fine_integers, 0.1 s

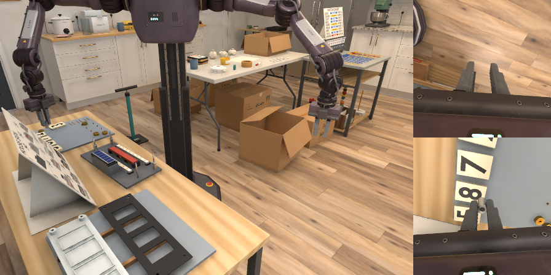R 237 -553 116, 0 -1 -100, -86 51 0, 14. L 400 622 117, 0 0 -100, 54 84 0, 26. Base. Camera 1400 148 618, -89 1 -46, 2 100 -1
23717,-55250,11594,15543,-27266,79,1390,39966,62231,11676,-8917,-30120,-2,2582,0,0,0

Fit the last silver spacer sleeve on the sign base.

27160,-49916,12356,17539,-26067,-47,0,39930,62253,11691,-8915,-30128,4,2582,4,-31,3
